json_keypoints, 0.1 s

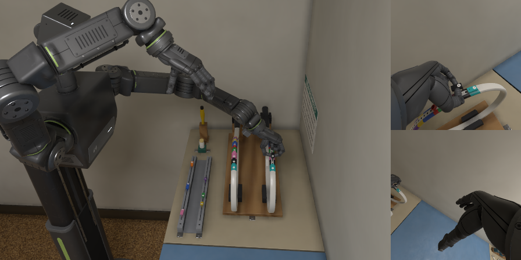R 484 -143 722, 0 0 -100, 100 0 0, 81, tips 13 -10 103, 18 89 104, 3 90 105, -11 90 102, -24 88 86. L 679 182 287, 7 -17 -98, -99 -10 -6, 2, tips 15 -28 90, 16 -48 92, 5 -38 53, -9 -36 47, -18 -35 43. Base. Camera 683 -836 1097, -23 80 -56, 97 22 -8
{"right": {"points": [483.9, -143.2, 842.0, 433.3, -143.3, 722.1, 533.9, -143.3, 721.9], "thumb": [12.5, -10.4, 103.3], "index": [17.8, 89.0, 104.3], "middle": [3.3, 89.6, 105.3], "ring": [-10.6, 89.9, 102.2], "little": [-23.7, 87.8, 85.8]}, "left": {"points": [669.7, 201.7, 405.2, 667.5, 180.4, 286.7, 689.7, 182.6, 287.9], "thumb": [15.0, -27.9, 89.7], "index": [15.8, -47.9, 91.8], "middle": [5.2, -37.7, 52.9], "ring": [-8.8, -35.9, 47.1], "little": [-18.3, -34.8, 43.1]}, "base": [0.0, 0.0, 0.000]}

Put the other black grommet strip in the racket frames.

{"right": {"points": [483.9, -143.4, 842.0, 433.2, -143.4, 722.1, 533.8, -143.5, 721.9]}, "left": {"points": [665.3, 202.5, 399.7, 668.8, 180.4, 281.4, 688.6, 182.9, 283.3], "thumb": [16.6, -34.2, 87.7], "index": [16.7, -41.8, 89.3], "ring": [-9.1, -35.6, 46.8], "little": [-17.7, -34.0, 43.7]}, "base": [0.0, 0.1, 0.000]}
